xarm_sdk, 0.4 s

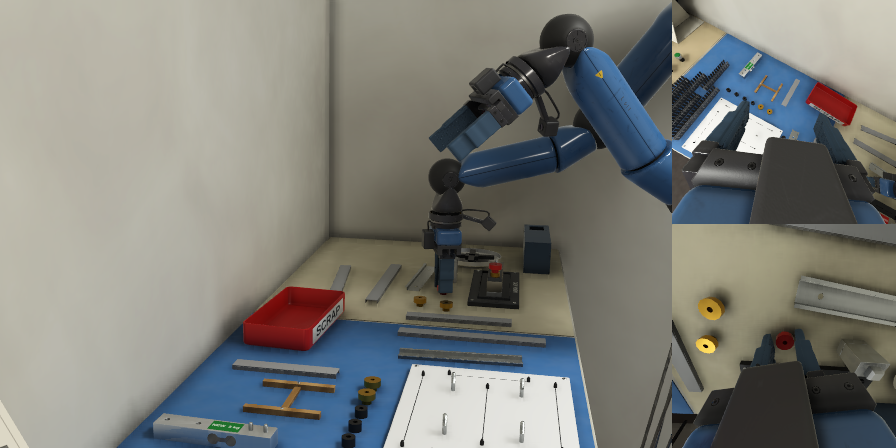R 561 -22 22, 0 0 -100, 37 -93 0, 31. L 480 409 361, 68 33 -66, 43 -90 0, 94. Base. Camera 268 1574 497, 31 -93 -21, -95 -31 0
right.set_servo_cartesian([560.9, -22.3, 21.7, -180.0, 0.0, 21.8])
right.set_gripper_position(283)
left.set_servo_cartesian([480.0, 408.7, 361.3, -179.9, -48.7, 25.7])
left.set_gripper_position(850)
base.move(0.0, 0.0, 0.0)

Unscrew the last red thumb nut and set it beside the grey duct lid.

right.set_servo_cartesian([555.2, -21.9, 84.7, -180.0, -0.2, 13.3])
left.set_servo_cartesian([479.3, 408.5, 361.7, -179.9, -48.8, 25.7])
